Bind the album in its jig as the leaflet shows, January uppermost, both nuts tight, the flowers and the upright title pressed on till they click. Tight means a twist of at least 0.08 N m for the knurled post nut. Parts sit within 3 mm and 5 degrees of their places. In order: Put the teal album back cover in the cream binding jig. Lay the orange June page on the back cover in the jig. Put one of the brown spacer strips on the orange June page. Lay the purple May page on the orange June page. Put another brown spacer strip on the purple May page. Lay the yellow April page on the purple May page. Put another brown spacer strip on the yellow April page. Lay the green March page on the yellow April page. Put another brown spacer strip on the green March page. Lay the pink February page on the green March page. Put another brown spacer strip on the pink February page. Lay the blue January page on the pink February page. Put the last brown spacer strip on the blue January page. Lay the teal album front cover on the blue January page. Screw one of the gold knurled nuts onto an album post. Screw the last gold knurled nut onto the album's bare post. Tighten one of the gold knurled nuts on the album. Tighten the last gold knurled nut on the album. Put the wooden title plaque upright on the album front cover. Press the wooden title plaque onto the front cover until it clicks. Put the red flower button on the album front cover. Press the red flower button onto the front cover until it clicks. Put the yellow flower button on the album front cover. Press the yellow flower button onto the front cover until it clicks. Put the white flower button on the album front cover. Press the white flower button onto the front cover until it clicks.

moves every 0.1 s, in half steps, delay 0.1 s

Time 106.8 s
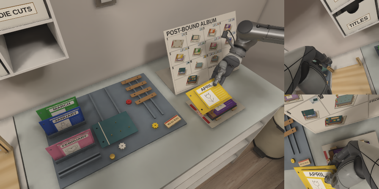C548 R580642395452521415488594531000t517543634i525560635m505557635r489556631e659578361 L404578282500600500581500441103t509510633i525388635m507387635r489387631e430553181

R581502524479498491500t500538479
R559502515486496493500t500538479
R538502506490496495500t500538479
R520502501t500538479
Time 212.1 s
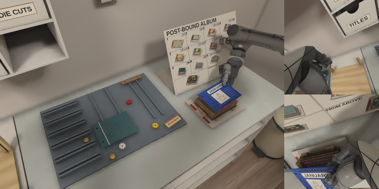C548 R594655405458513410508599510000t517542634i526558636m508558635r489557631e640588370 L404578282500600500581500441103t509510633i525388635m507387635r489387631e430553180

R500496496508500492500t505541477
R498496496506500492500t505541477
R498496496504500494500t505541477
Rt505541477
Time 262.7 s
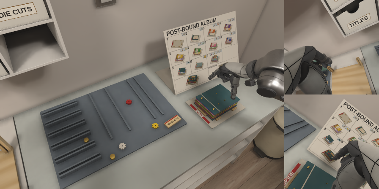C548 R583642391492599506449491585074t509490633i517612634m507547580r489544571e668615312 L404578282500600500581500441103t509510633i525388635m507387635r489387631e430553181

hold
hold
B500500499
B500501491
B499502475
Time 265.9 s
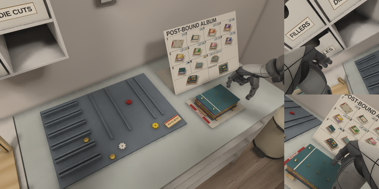C548 R598645388492599490435502576045t512508634i517591635m507547580r489544571e683607311 L419578317500600500566500425103t509510633i525388635m507387635r489387631e421553212

R415506527482450505500t502510500i500489500e446478613
R413506529482450505500t502509500i500490500
R413506529482452507500t501508500i499495500
R413508527482452507500t501507500i499497500
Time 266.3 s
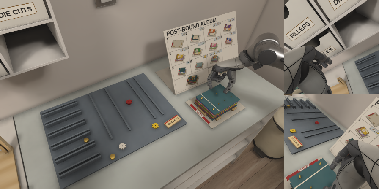C548 R580648394496597474412509546026t514520634i517577635m507547580r489544571e672601335 L419578317500600500566500425103t509510633i525388635m507387635r489387631e421553212

R413508527482450505500t499500499i500495499m500500499
R411508527484450505500t500499500i500499500m499500500
R409506519486452505500t500501500m500500501
R410506507488452505500i500499500m500500501
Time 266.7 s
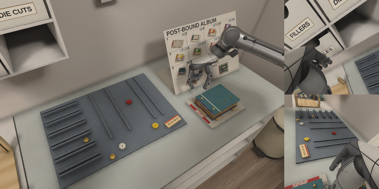C548 R561651400505592461401509509022t514522634i516575635m506547580r489544571e649601355 L419578317500600500566500425103t509510633i525388635m507387635r489387631e421553212

R411506485492452506500t501507499i501492499m500500498r500500498
R414506463498452508500t500502500i499500500m500501500r500499500
R417506441505454512500i499503500m500500501r500500501
R416506423507454514500m500500501r500500501
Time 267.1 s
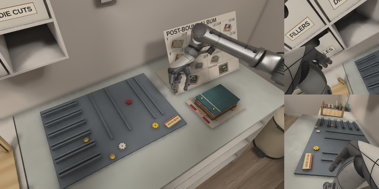C548 R542653395514591460404503472017t515527634i516573635m507547579r489543571e623602364 L419578317500600500566500425103t509510633i525388635m507387635r489387631e421553212

R415506411509454514500i500501500
R417506408511454515500
R417508410511454515500
R417506410509454516500
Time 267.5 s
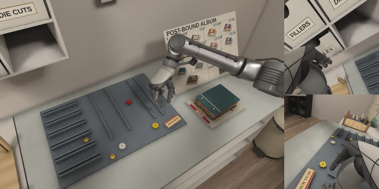C548 R523655377516595473420496440019t515526634i516575635m507547580r489543571e609606363 L419578316500600500566500425103t509510633i525388635m507387635r489387631e421553212

R417506408509454514500
R417506408509454516500
R419508408509454516500
R419508408509454516500
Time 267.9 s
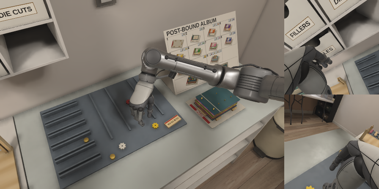C548 R504657358513598485447494416019t515526634i516575635m507547580r489543571e592609359 L418578316500600500566500425103t509510633i525388635m507387635r489387631e421553212

R419506410511454515500
R421506414509454516500
R429506420509458514500
R440504431509466512500
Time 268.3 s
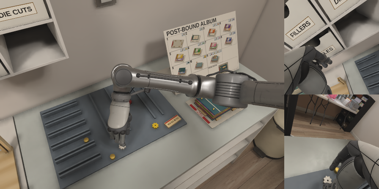C548 R486659339506600495480496402019t515526634i516575635m507547580r489543571e572609352 L418578316500600500566500425103t509510633i525388635m507387635r489387631e421553212

R455502446507474510500
R470502464504482508500
R485500479502490506500
R495498490500494502500
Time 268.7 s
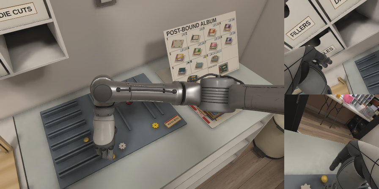C548 R476660329501600500498500400019t515526634i516575635m507547580r489543571e559606346 L418578316500600500566500425103t509510633i525388635m507387635r489387631e421553212

hold
hold
hold
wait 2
R506498502
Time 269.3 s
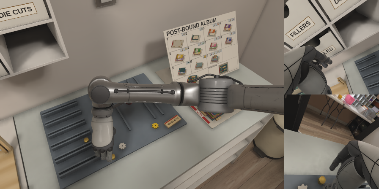C548 R475660328500600500500500400019t515526634i516575635m507547580r489543571e558606345 L418578316500600500566500425103t509510633i525388635m507387635r489387631e421553212

hold
hold
hold
R502500500
R504504500
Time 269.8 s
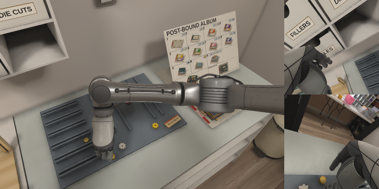C548 R476660328500600500500500400019t515526634i516575635m507547580r489543571e558606346 L418578316500600500566500425103t509510633i525388635m507387635r489387631e421553212

R504510500
R504514500
R504516500
R504516498
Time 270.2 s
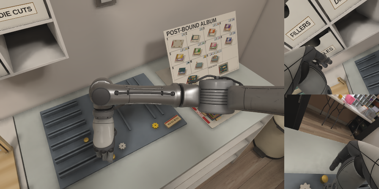C548 R476663328501600500500500400019t515526634i516575635m507547580r489543571e558607345 L418578316500600500566500425103t509510633i525388635m507387635r489387631e421553212

R502516498
R502516500
R504514500
R504510500
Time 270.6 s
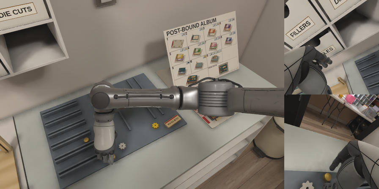C548 R476667328500600500500500400019t515526634i516575635m507547580r489543571e558608344 L418578316500600500566500425103t509510633i525388635m507387635r489387631e421553212

R502506500
R502502498
hold
Rt500501500i500499500
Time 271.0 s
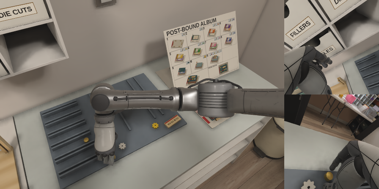C548 R476669328500600500500500400019t515526634i516575635m507547580r489543571e557608343 L418578316500600500566500425103t509510633i525388635m507387635r489387631e421553212

Rt501505500i500496500
Ri500496500
Rt501504500i500495500
Rt501503500i500495500
Rt500503500i500495500
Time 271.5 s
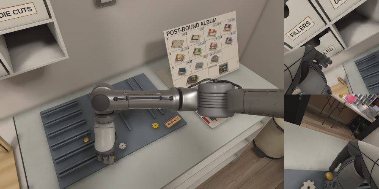C548 R476669328500600500500500400012t515531634i517571635m507547580r489543571e558608343 L418578316500600500566500425103t509510633i525388635m507387635r489387631e421553212

Rt500503500i500495500
Rt500503500i500495500
Rt500499500i500499500
Rt500504499i501495498m500500499r500500498
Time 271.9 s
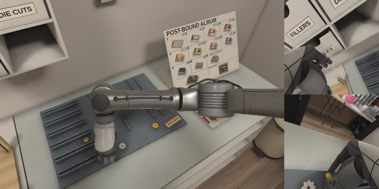C548 R476669328500600500500500400007t516533634i517566636m507547580r489543571e558608343 L418578316500600500566500425103t509510633i525388635m507387635r489387631e421553212

Rm500500497r500500497
Rt501506499i501495499m500500496r500500497
R504494500r500500497
R504490500m500500497r500500497
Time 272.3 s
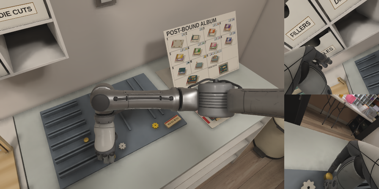C548 R476669328500600500500500400007t516533634i517565635m507547577r489543569e558608343 L418578316500600500566500425103t509510633i525388635m507387635r489387631e421553212

R502486500m500500497r500501498
R502480500
R504474500m500500498r500501499
R504468500
